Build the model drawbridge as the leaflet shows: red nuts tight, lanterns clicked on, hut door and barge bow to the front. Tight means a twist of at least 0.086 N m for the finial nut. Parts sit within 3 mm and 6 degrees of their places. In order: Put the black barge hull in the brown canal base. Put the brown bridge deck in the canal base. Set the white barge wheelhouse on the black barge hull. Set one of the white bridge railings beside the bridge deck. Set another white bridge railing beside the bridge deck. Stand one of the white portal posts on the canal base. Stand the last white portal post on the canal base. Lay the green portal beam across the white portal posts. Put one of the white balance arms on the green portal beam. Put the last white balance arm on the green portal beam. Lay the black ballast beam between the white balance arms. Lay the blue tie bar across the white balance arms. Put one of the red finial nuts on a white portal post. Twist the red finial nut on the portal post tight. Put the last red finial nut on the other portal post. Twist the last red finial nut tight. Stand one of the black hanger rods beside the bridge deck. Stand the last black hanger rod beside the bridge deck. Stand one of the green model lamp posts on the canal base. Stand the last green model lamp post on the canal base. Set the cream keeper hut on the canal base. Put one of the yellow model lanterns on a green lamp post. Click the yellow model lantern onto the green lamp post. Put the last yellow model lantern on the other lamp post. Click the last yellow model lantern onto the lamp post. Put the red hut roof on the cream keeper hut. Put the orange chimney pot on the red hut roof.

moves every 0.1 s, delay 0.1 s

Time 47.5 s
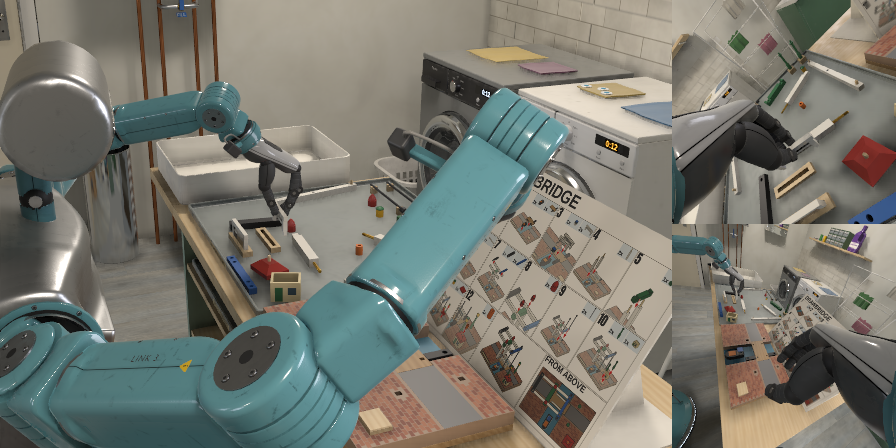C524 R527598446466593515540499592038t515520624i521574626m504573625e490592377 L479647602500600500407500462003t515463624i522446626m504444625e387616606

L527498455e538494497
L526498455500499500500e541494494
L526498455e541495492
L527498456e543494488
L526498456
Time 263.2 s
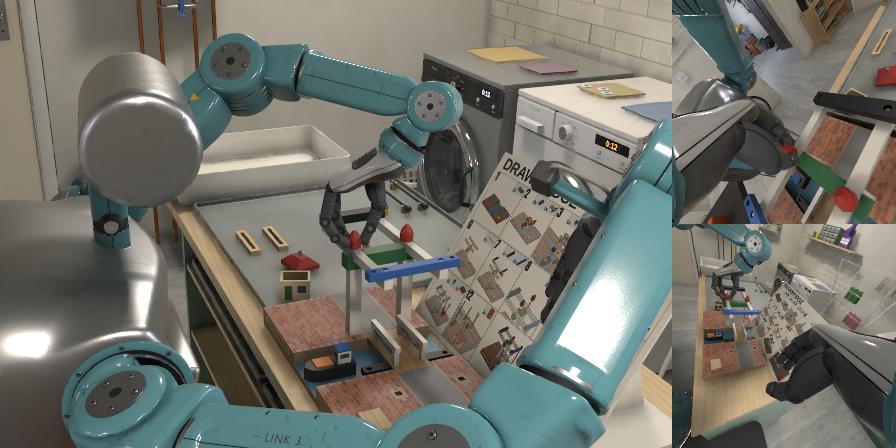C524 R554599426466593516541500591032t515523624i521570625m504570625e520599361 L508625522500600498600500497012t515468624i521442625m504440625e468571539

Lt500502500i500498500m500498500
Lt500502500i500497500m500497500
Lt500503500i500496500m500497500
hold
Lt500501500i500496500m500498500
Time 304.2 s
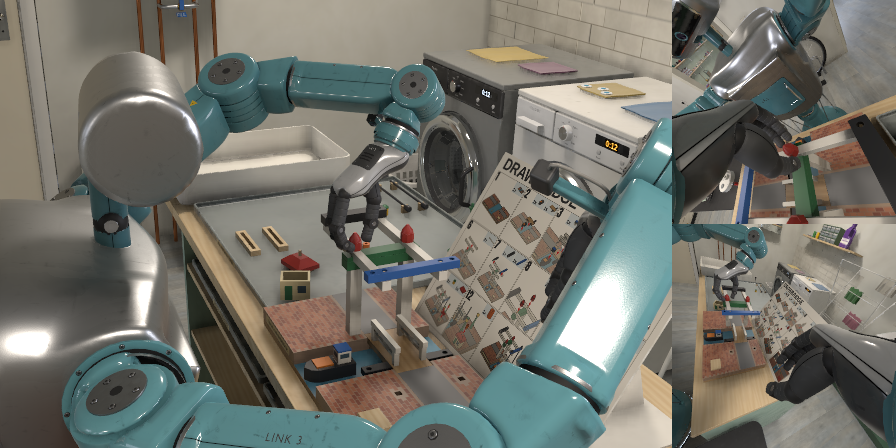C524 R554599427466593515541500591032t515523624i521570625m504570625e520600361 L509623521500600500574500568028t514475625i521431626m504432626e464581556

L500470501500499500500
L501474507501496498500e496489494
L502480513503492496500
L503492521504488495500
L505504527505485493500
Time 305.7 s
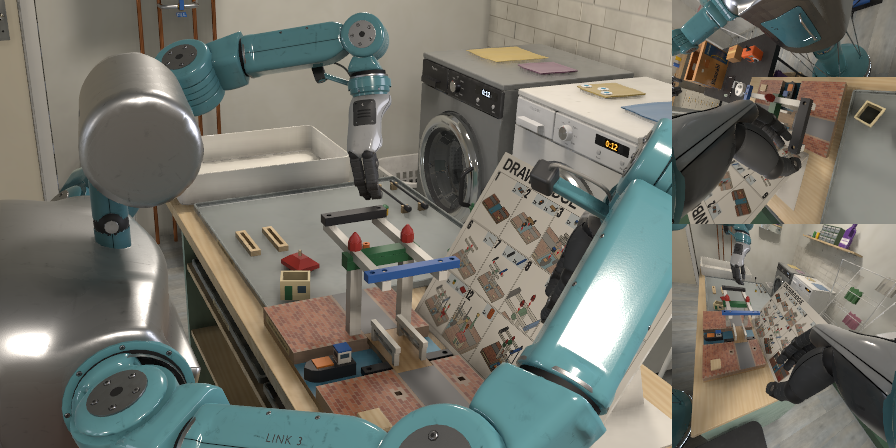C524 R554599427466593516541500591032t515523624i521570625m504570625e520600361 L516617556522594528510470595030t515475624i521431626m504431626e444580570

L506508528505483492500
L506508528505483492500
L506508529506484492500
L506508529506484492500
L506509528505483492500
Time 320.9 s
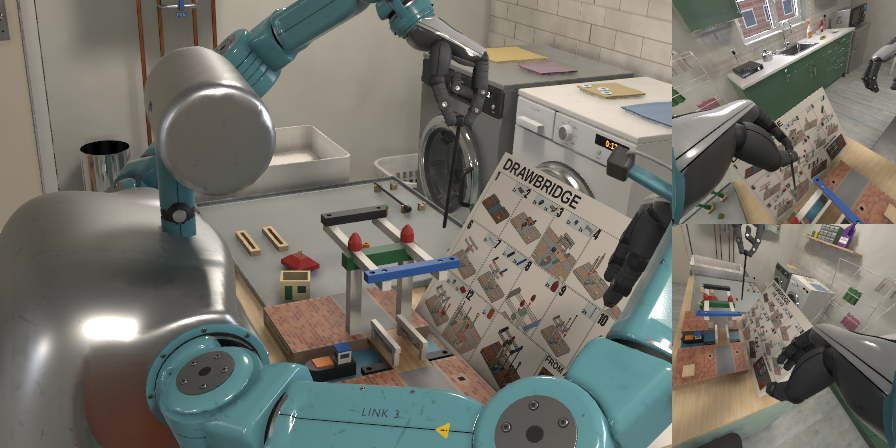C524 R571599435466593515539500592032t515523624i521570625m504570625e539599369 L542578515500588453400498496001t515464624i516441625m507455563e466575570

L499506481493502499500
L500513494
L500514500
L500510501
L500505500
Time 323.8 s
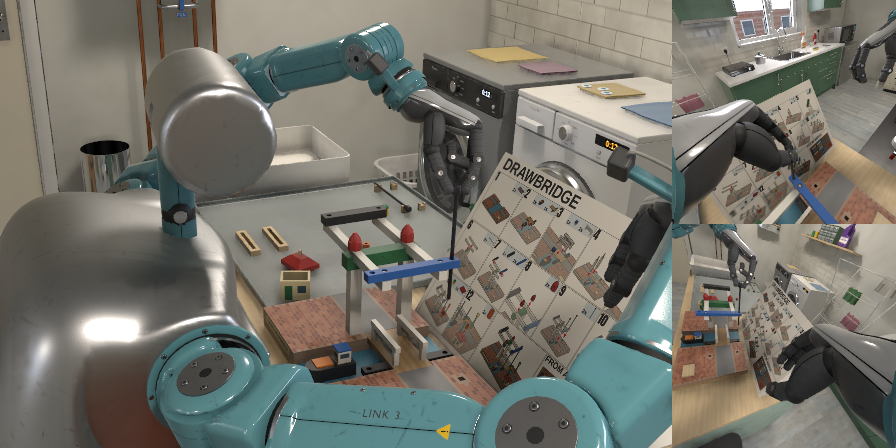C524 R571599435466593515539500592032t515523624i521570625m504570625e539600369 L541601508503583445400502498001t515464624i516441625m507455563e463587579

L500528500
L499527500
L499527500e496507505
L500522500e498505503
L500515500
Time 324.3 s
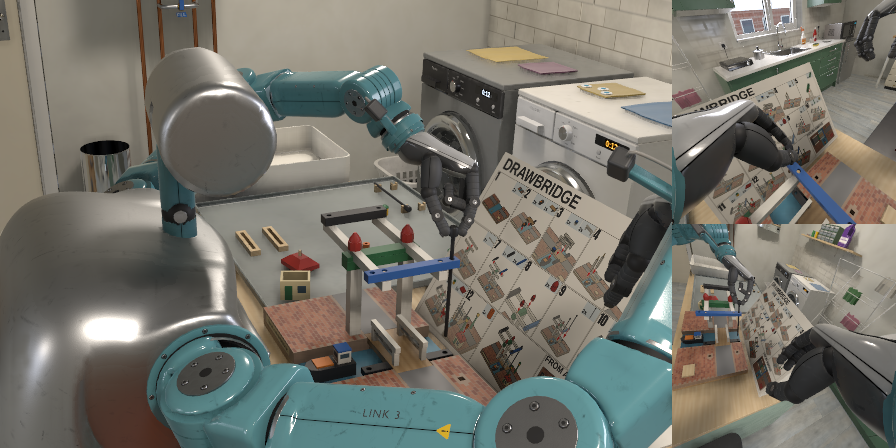C524 R571599435466593515539500592032t515523624i521570625m504570625e539600369 L541616508503583445400502498001t515464624i516441625m507455563e462593582

L500509500
hold
hold
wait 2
L500501500
L500502500
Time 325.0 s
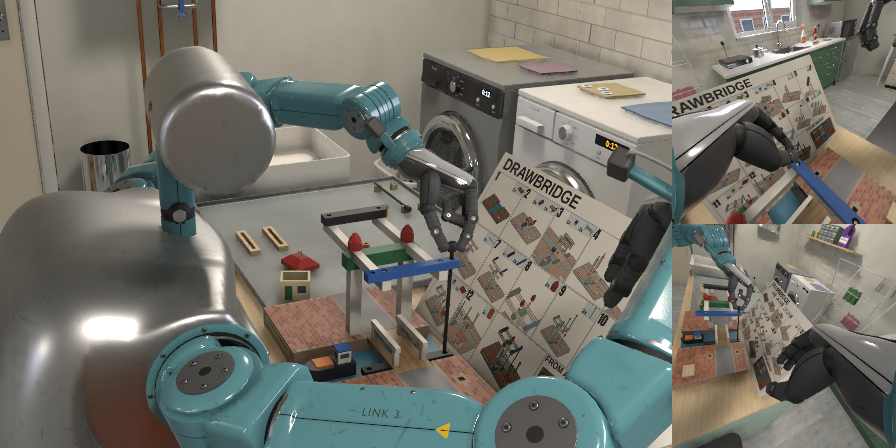C524 R571599435466593515539500592032t515523624i521570625m504570625e539599369 L541620508503583445400502498001t515464624i516441625m507455563e462594583

L501504500
L501505500
hold
hold
hold
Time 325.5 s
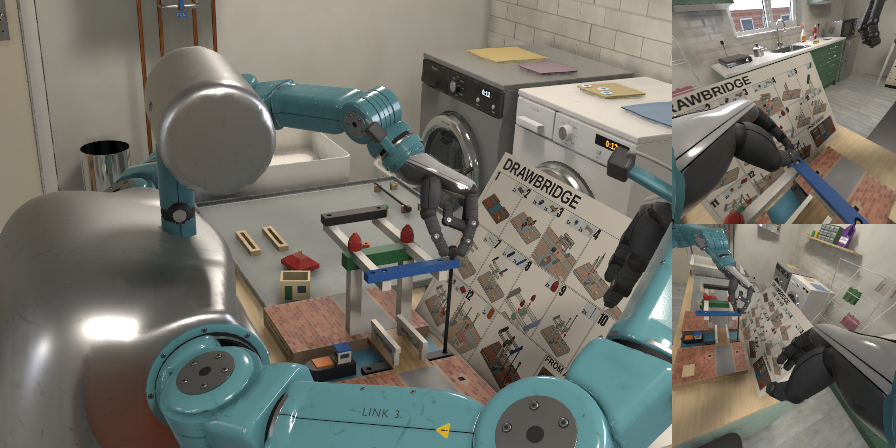C524 R571599435466593515539500592032t515523624i521570625m504570625e539599369 L542622508503583445400502498001t515464624i516441625m507455563e462595583

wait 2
L500501500
L500502500t501494498i501506498
Lt500498499i500502499
Lt500501500i500499500
Lt500501500i500499500
Lt500502500i500498500
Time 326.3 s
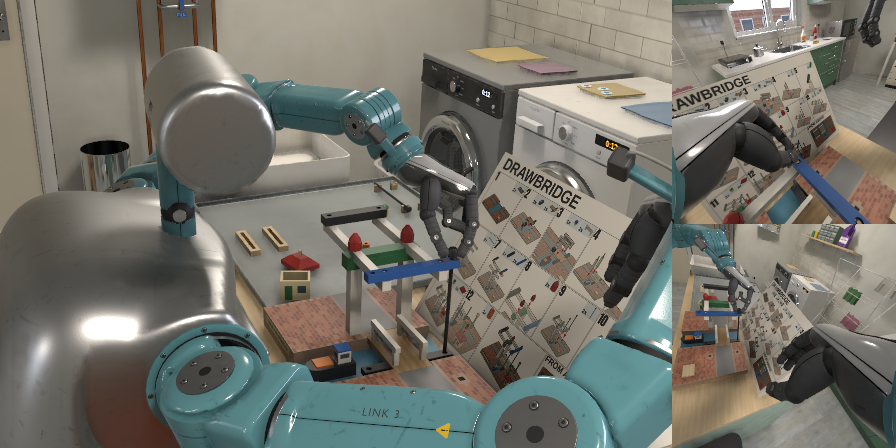C524 R571599435466593515539500592032t515523624i521570625m504570625e539599369 L542623508503583445400502498003t515465624i516440625m507455563e462595583

Lt500503500i500498500
Lt500504500i500497500
Li500498500
hold
hold
L500498500
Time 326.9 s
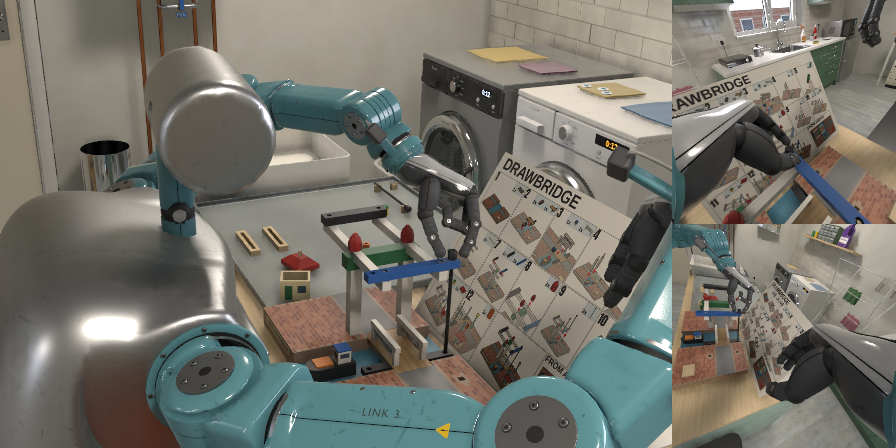C524 R571599435466593515539500592032t515523624i521570625m504570625e539599369 L542623508503583445400502498009t515469624i516437625m507455563e462595583

L500489500
L500479502t500503500i500498500m500500502
L499480511504499500500t500504500i500497500m500502506
L499487523508498501500i499497500m500501504
L500498536511498503500m500501507
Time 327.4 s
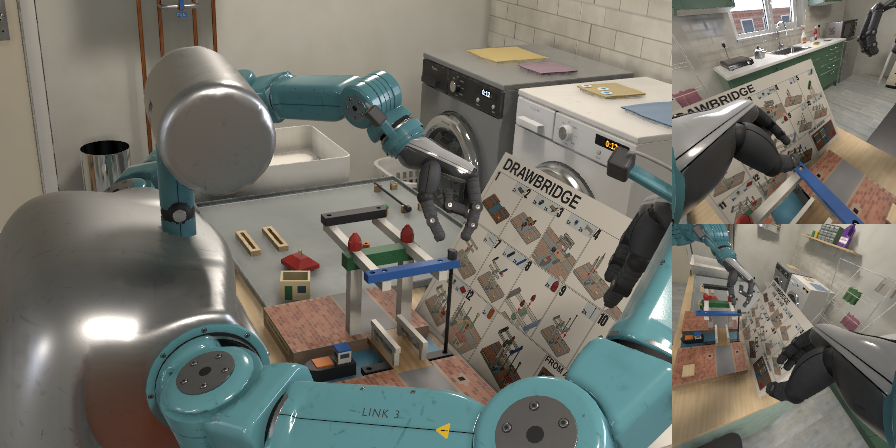C524 R571599435466593515539500592032t515523624i521570625m504570625e539599369 L541616510503584447400502497012t515472624i516435625m507455565e462593583

L500508545514497504500e489496503
L500512549516497504500m499500505
L499511549516497504500
L500512549516497504500m500500502
L500513549516497504500
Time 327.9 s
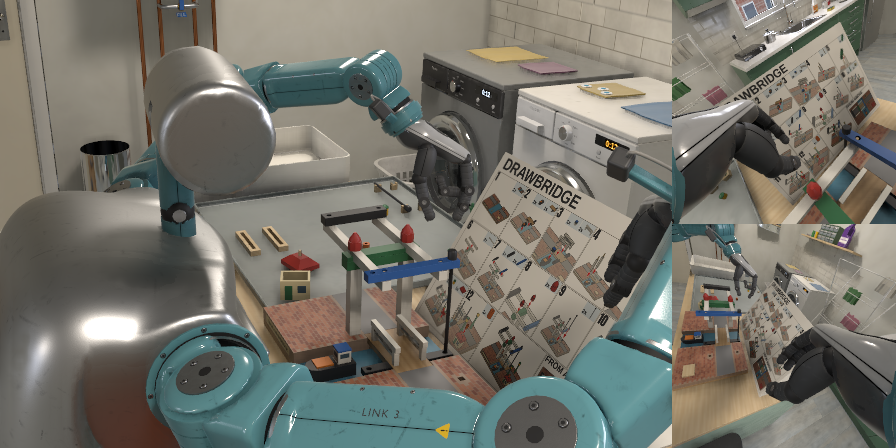C524 R571599435466593515539500592032t515523624i521570625m504570625e539600369 L541619534500595470400497492014t515473624i515433625m506457573e457592585

L500513549516497504500m500500501e494500502
L499512549516496504500e496499501
L499512549517496504500e497500501
L500513548517497504500e498501501
L500513549516497504500e499502501
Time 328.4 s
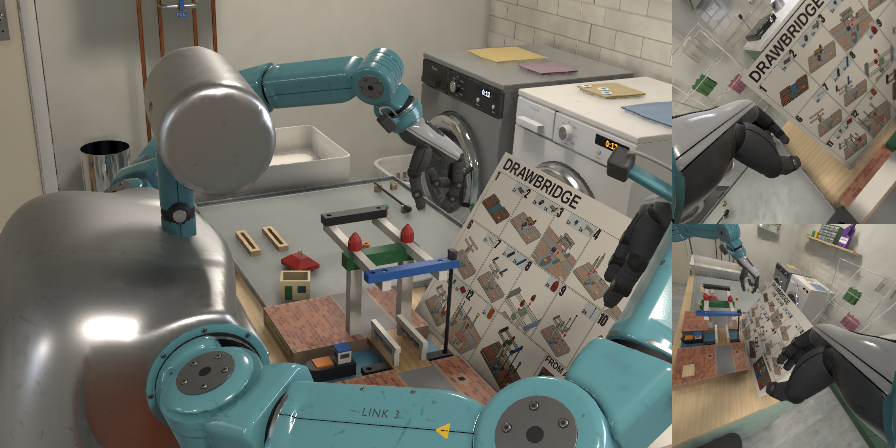C524 R571599435466593515539500592032t515523624i521570625m504570625e539600369 L542627562494600499401494484014t515473624i515433625m506457574e454592586

L500513549516497503500e500502501
L500514549516497503500
L500514548516497504500
L500514548516497504500
L500513549517497504500
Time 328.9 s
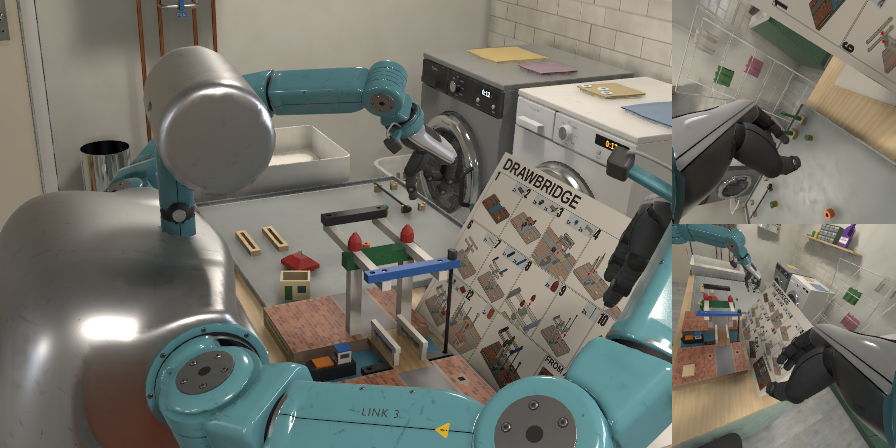C524 R571599435466593515539500592032t515523624i521570625m504570625e539599369 L542634590486595528403493477014t515473624i515433625m506457574e454594587

L500514549517497503500e504504500
L500515549516497503500
L501514549516497503500
L501514549516497504500
L500515549516497504500
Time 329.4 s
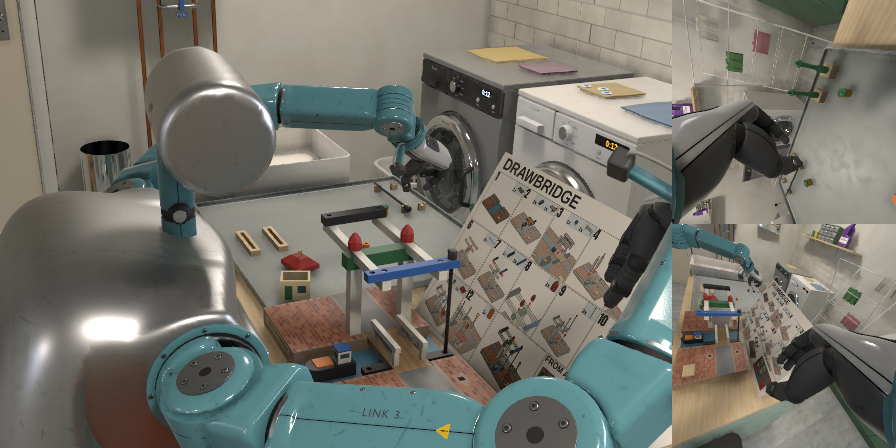C524 R571599435466593515539500592032t515523624i521570625m504570625e539600369 L542641619478582553405495469014t515473624i515433625m506457574e457598587

L501515549516497503500e513510497
L501515549516498503500e516511496
L501516546516498503500e519514495
L501522533512498502500e515517495
L501527519506499501500
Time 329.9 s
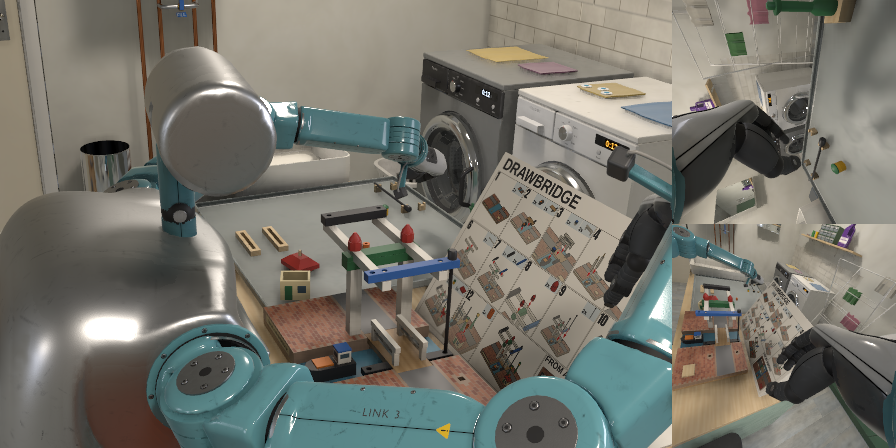C524 R571599435466593515539500592032t515523624i521570625m504570625e539600369 L542648646469561573407498463014t515473624i515433625m506457574e465604585

L501524508503500500500
L500518502
L501510499
hold
hold
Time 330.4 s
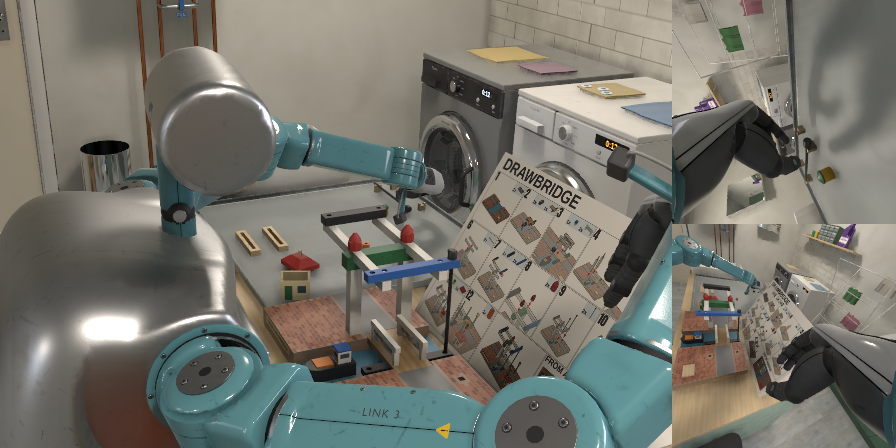C524 R571599435466593515539500592032t515523624i521570625m504570625e539600369 L542659651468556577408500462014t515473624i515433625m506457574e469611584

hold
hold
L499509500
L499517499
L500518499
L501513500
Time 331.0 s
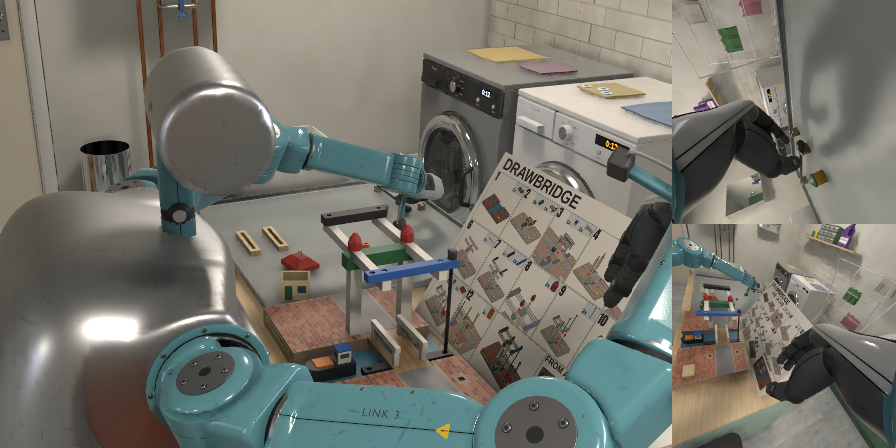C524 R571599435466593515539500592032t515523624i521570625m504570625e539600369 L542662651468556576408500462014t515473624i515433625m506457574e469613584

L500507500
hold
hold
Lt500497500i500503500
Lt500495500i500505500
hold
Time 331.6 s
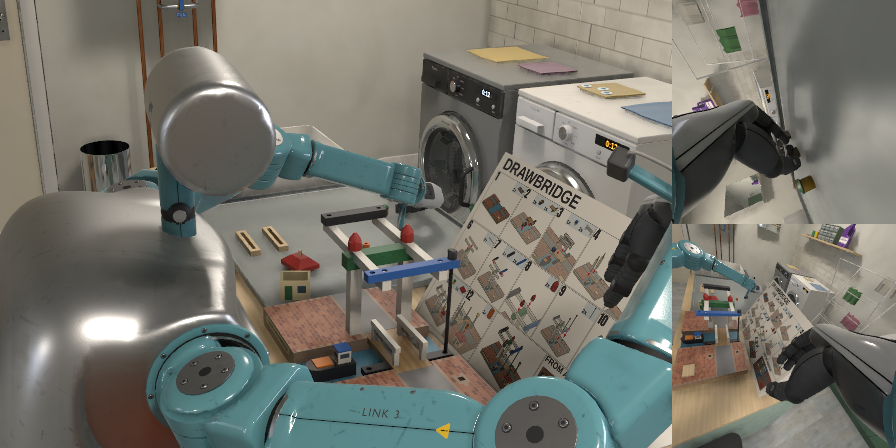C524 R571599435466593515539500592032t515523624i521570625m504570625e539600369 L542666651468556577408500462013t515473624i515433625m506457574e470615583

Lt500496500i501505500
Lt500496500i501505500
Lt500496500i501505500
Lt500496500i501505500
Lt500499500i500501500
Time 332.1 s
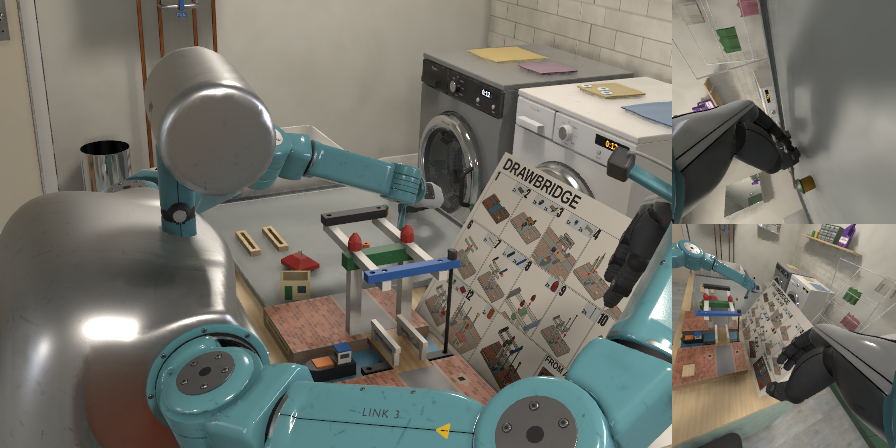C524 R571599435466593515539500592032t515523624i521570625m504570625e539600369 L542666651468556577408500462003t515467624i516441626m506457574e470615583

Lt500496498i500505498m500500499
Lt501492497i501509497m500500497
L500499500t501491497i501509497
L500494500m500500497
L500488500m500500497
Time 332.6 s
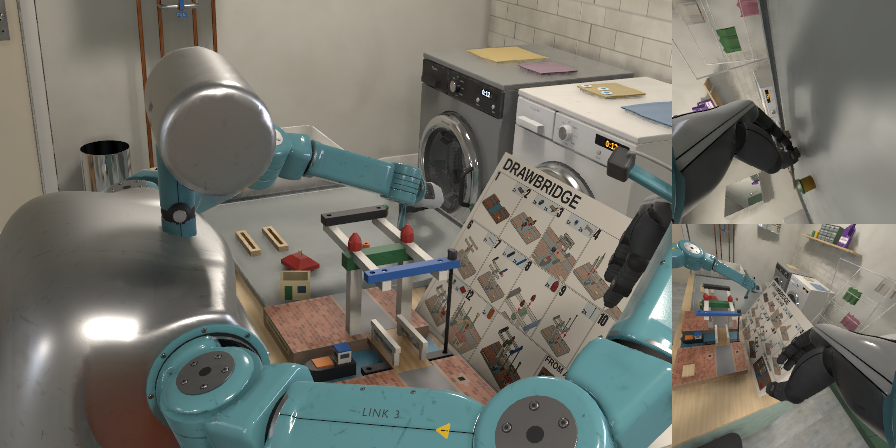C524 R571599435466593515539500592032t515523624i521570625m504570625e539600369 L542666651468556577408500462001t515466624i516442625m506456572e470615583

L500486500m500500497
L500487500m500500497
L500492500
Lm500500497
hold
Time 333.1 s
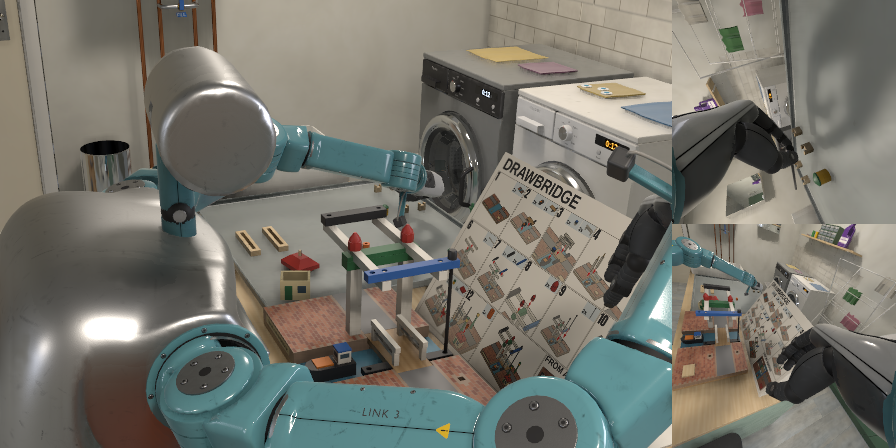C524 R571599435466593515539500592032t515523624i521570625m504570625e539600369 L542660651468556576408500462001t515465624i516443625m506456568e468612584

hold
Lm500500497
hold
hold
L500488498499501500500m500499499
L500475496e494484501
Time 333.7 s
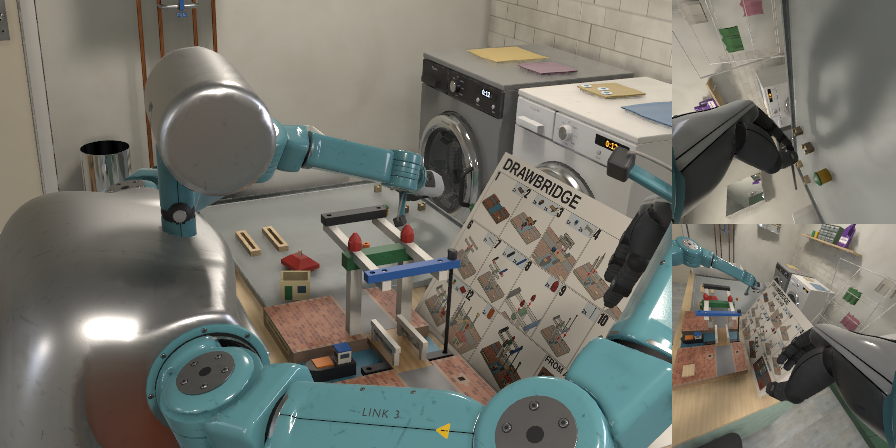C524 R571599435466593515539500592032t515523624i521570625m504570625e539600369 L542659651468556577408500462001t515465624i516442625m506456563e468612584

L498468490497502501500
L496468482494504502500
L494469470491506503500
L493470460488508504500
L492470455486509504500
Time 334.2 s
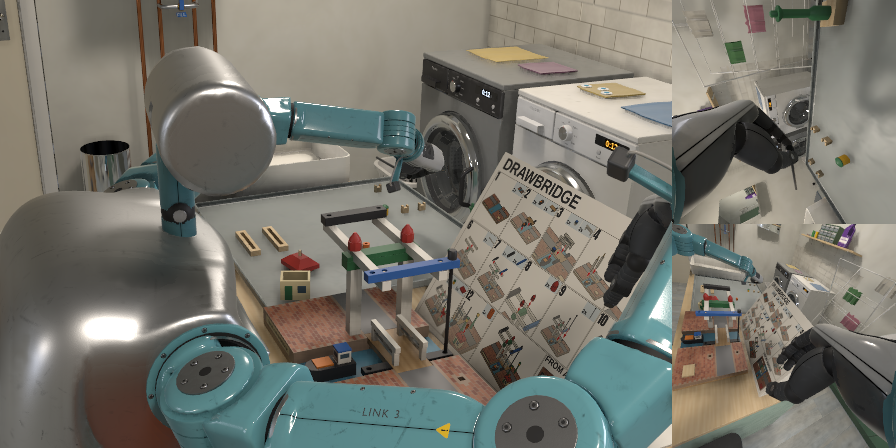C524 R571599435466593515539500592032t515523624i521570625m504570625e539600369 L540643640472563573405493470002t515465624i516442625m506455563e461602586

L492472454485509504500e483480500
L492473454485509505500
L492473454486509505500
L492473454486509505500
L492473454485509505500
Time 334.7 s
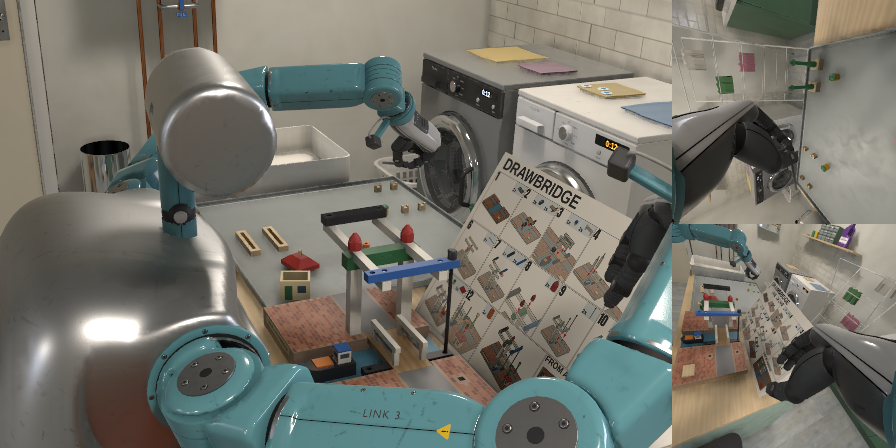C524 R571599435466593515539500592032t515523624i521570625m504570625e539600369 L535628615478578559402480491002t515465624i516442625m506455563e452593587

L493473454485509505500
L493473454485509505500
L493472454485510504500e503485493
L493473454485510504500e504485492
L493473454485509505500e507486491
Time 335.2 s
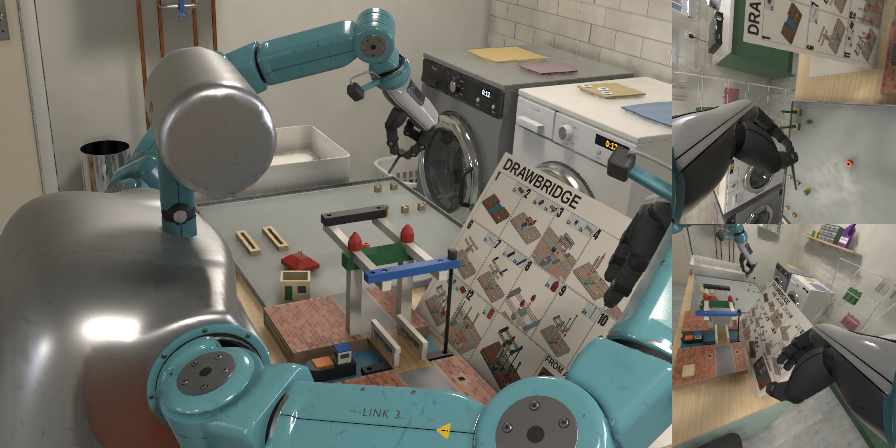C524 R571599435466593515539500592032t515523624i521570625m504570625e539600369 L531614589481589541405473515002t515465624i516442625m506455563e451586584

L494474454485509505500
L494473454485509505500
L493474454485509505500
L493474454486509505500
L493474454486510505500
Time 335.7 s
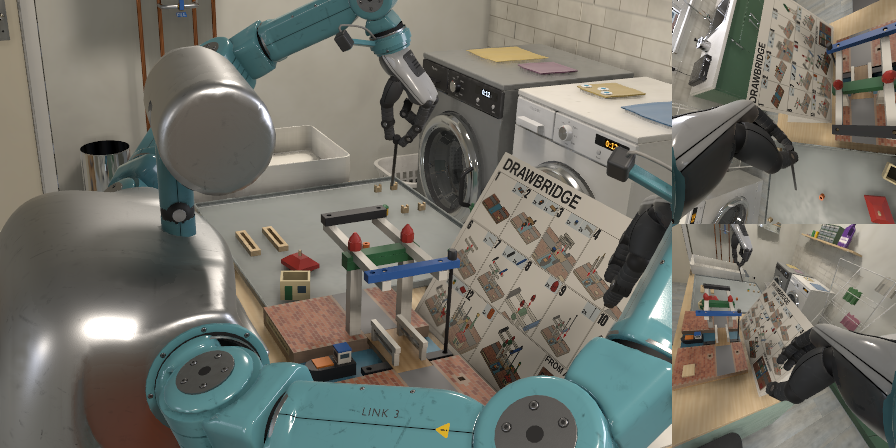C524 R571599435466593515539500592032t515523624i521570625m504570625e539599369 L526599564477595520413471539002t515465624i516442625m506455563e455580579

L493474454485510504500e512488487
L494474455485509504500
L494474455486509505500
L493474455486509505500
L493475455486509504500
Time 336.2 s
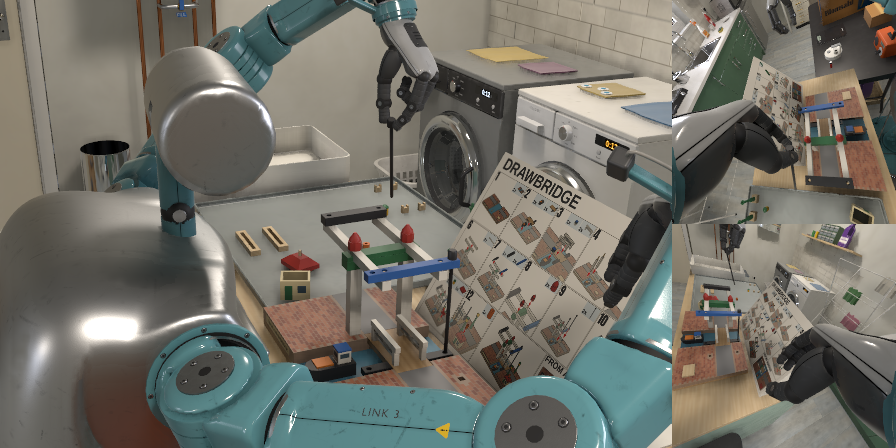C524 R571599435466593515539500592032t515523624i521570625m504570625e539599369 L522585538471596499424477561002t515465624i516442625m506455563e463574572

L493475455486510504500e514491483
L494475454485510505500
L494474454485509505500
L494475455486509504500
L494478456486509504500e521503483
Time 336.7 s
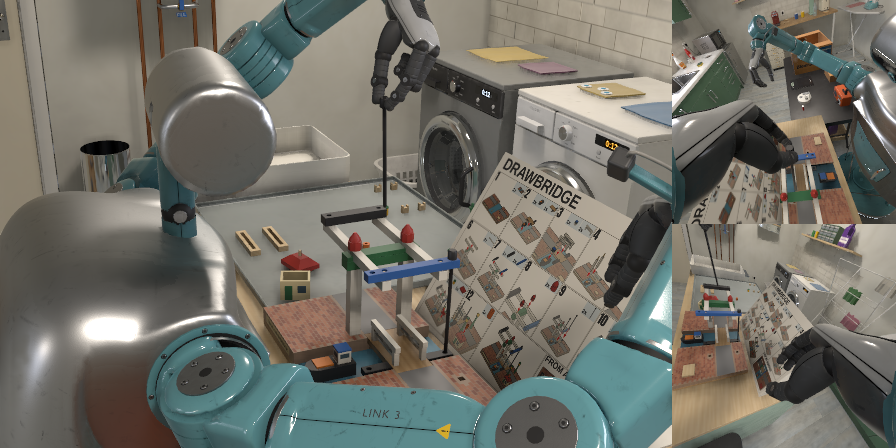C524 R571599435466593515539500592032t515523624i521570625m504570625e539600369 L517571512461590481438490578002t515465624i516442625m506455563e471571562

L495493461488508504500e521513493
L497510470490506503500e518523505
L497524484494503502500e513528514
L499532495e505526518
L500528500499500500500e499518516
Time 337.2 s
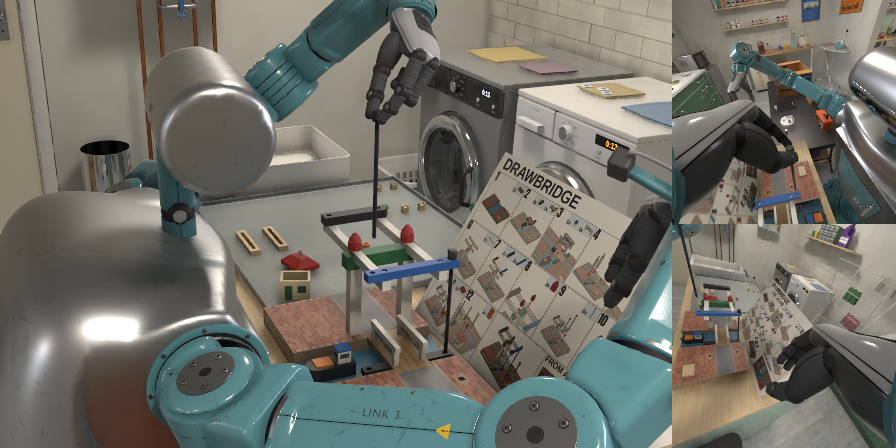C524 R571599435466593515539500592032t515523624i521570625m504570625e539600369 L514573496453584471448500585002t515465624i516442625m506455563e480579561

L500520500
L500514500
L500509500
L500505500
hold
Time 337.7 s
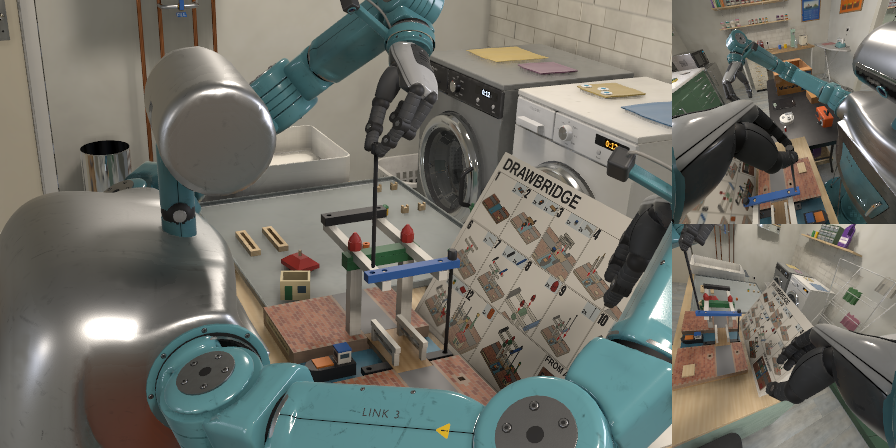C524 R571599435466593515539500592032t515523624i521570625m504570625e539600369 L514582496453583471448501585002t515465624i516442625m506455563e480585566

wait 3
L500500501
L501501501499500501500
L501502501
L500503500
L500504500
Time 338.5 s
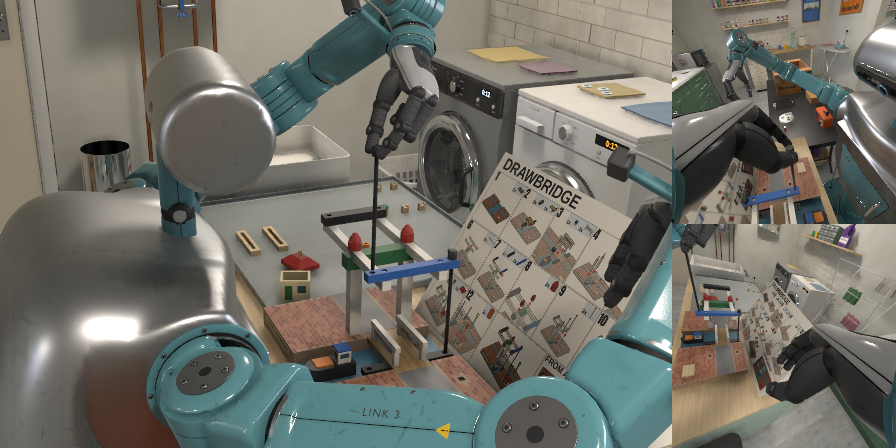C524 R571599435466593515539500592032t515523624i521570625m504570625e539600369 L515583496453583470448501585002t515465624i516442625m506455563e480586567

L500505500
L500504500
L500502500
hold
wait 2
L500504500
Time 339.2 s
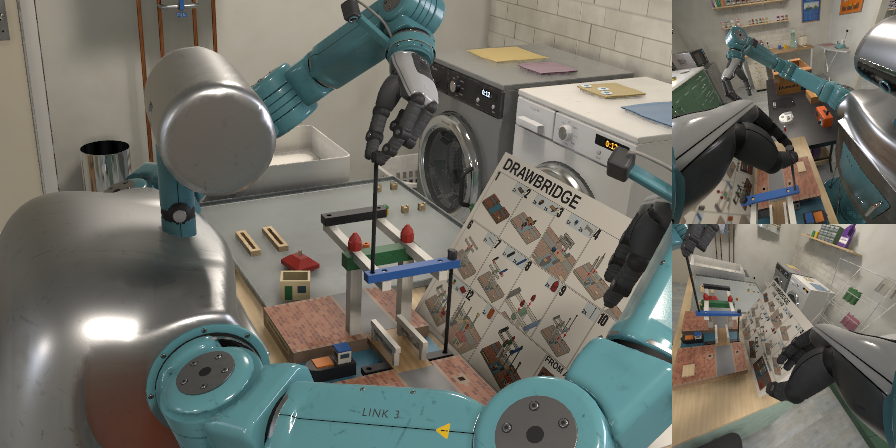C524 R571599435466593515539500592032t515523624i521570625m504570625e539600369 L515585496453583470448501585002t515465624i516442625m506455563e480587567

L499509500
L499518500
L500525500
L500527501e496513510
L500528500e495513510
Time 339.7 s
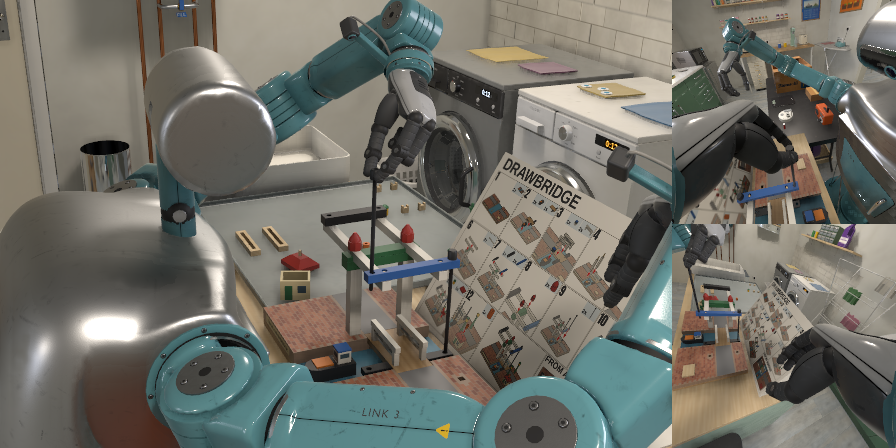C524 R571599435466593515539500592032t515523624i521570625m504570625e539600369 L514592496453583470448501585002t515465624i516442625m506455563e480592570

L500528500e496514509
L500528500
L500527500
L500528500500500499500
L500528500
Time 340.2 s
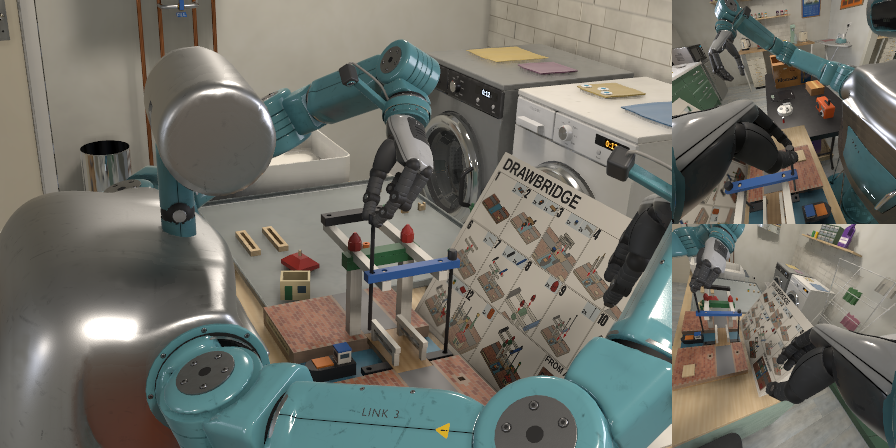C524 R571599435466593515539500592032t515523624i521570625m504570625e539600369 L514607496453583470448501585002t515465624i516442625m506455563e478599575

L500527501
L500521500e496509505
L500515500
L500508500
hold
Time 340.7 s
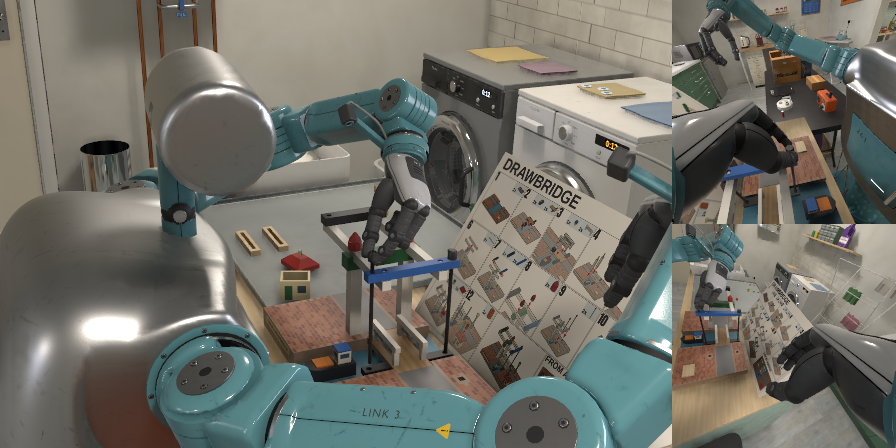C524 R571599435466593515539500592032t515523624i521570625m504570625e539600369 L514620496453583470448501585002t515465624i516442625m506455563e476606578

hold
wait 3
L501501500499500501500
L501504500
L500505500
L500503500
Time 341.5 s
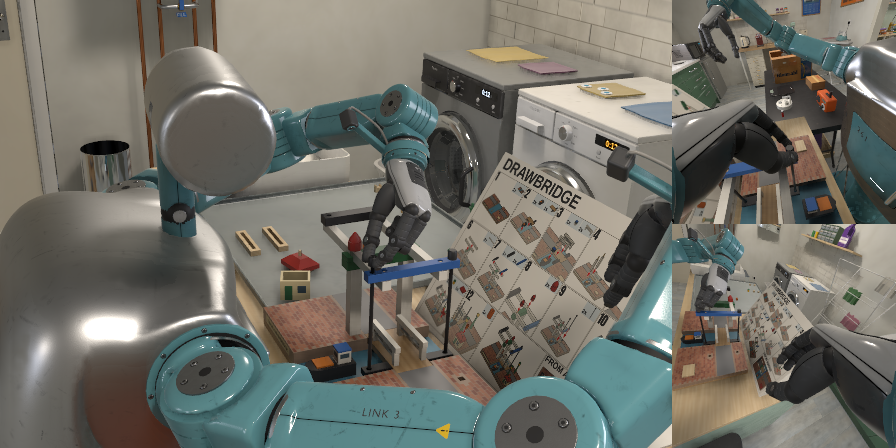C524 R571599435466593515539500592032t515523624i521570625m504570625e539600369 L515621496453583469448502585002t515465624i516442625m506455563e477607578

L500501500
hold
hold
Lt500492498i501509497
hold
hold
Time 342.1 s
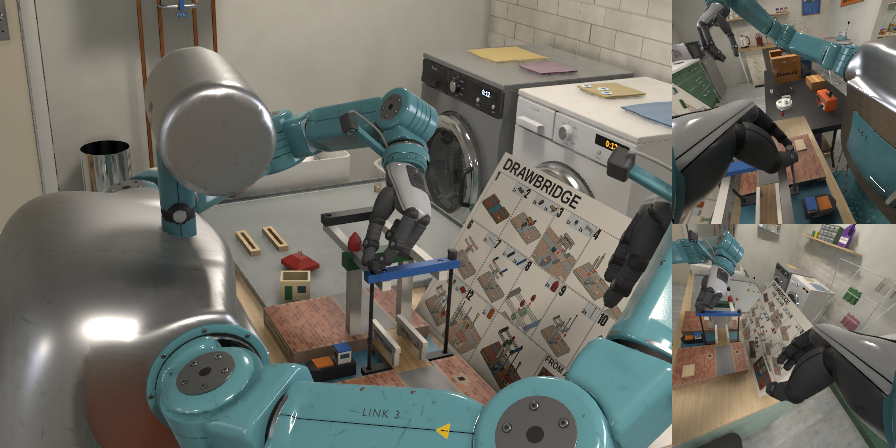C524 R571599435466593515539500592032t515523624i521570625m504570625e539600369 L515622496453583469448502585002t515465624i516443625m506455563e476607578

L500501500
L500502500t500494499i501507498
Lt500498499i500502499
Lt500501500i500499500
Lt500501500i500499500
Lt500502500i500498500
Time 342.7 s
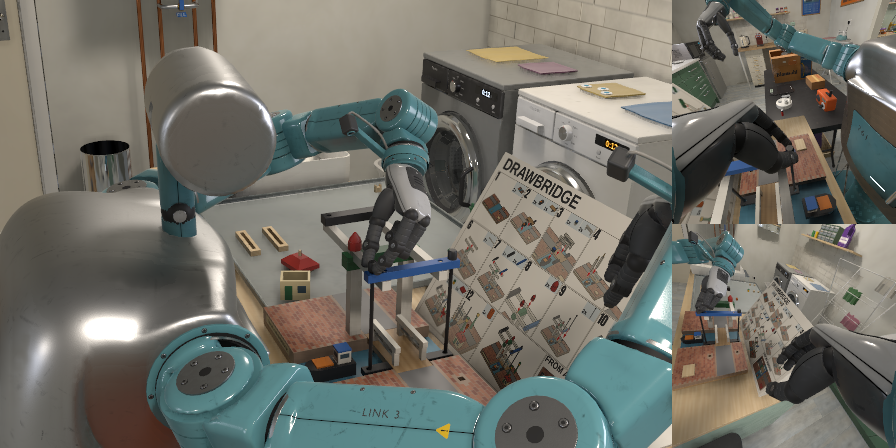C524 R571599435466593515539500592032t515523624i521570625m504570625e539600369 L515623496453583469448502585004t515467624i516441626m506455563e476608578

Lt500502500i500498500
Lt500503500i499497500
Li499496500m500501503
Lm500500504
Lm500503505
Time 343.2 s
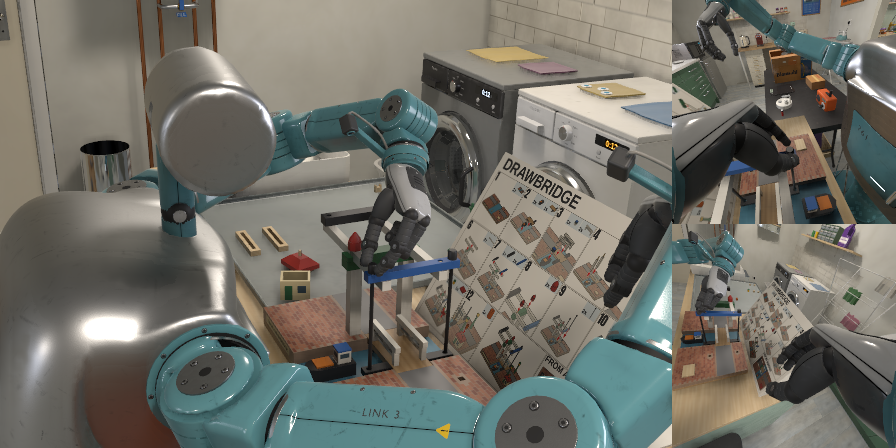C524 R571599435466593515539500592032t515523624i521570625m504570625e539600369 L515623496453583469448502585009t515470624i515437625m507456564e476608578

L500499500t500502500i500498500m500501506
L500494500t500503500i500497500m500500504
L500489500m500499504
L500492500m500499503
L500497500
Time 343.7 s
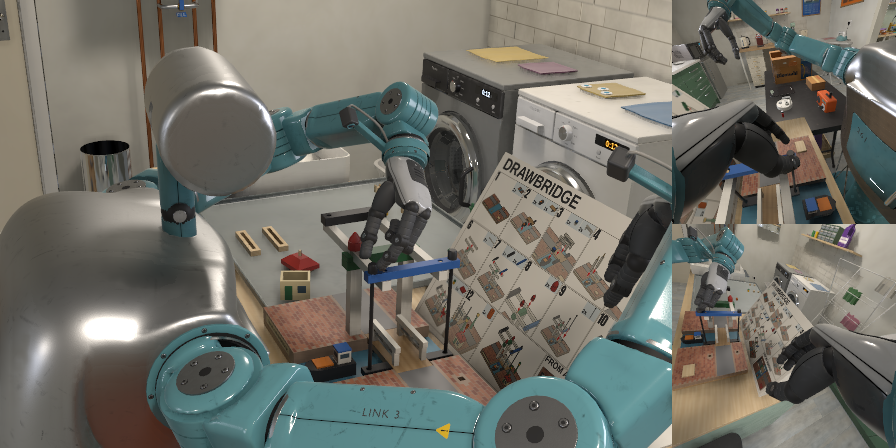C524 R571599435466593515539500592032t515523624i521570625m504570625e539600369 L515620496453583469448502585013t514473624i515433626m507457571e477607578

Lm500500502
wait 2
Lt500505501i500494501m499500504
Lt500516502i501484502m499498520
Lt501527501i501471500m497478542
Lt501530499i505470498m497445545
